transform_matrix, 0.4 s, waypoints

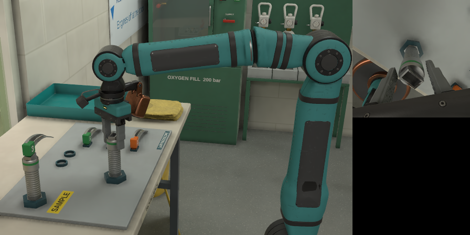R 568 122 131, -1 0 -100, 84 -55 -1, 52. Camera 95 1266 701, 23 -90 -38, -97 -25 1
matrix: 0.548 0.836 -0.006 0.568 0.836 -0.548 0.001 0.122 -0.002 -0.006 -1.000 0.131; gripper: 0.052

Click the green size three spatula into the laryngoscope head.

matrix: 0.524 0.851 -0.009 0.577 0.851 -0.524 0.000 0.114 -0.004 -0.007 -1.000 0.170
